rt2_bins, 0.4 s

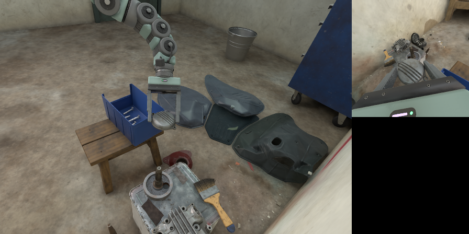R 296 -209 373, 51 -57 -64, -75 -66 0, 84. Base. Camera 595 -596 826, -40 63 -67, 79 61 9

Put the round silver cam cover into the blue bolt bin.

0 128 128 128 128 128 128 84 69 95 165
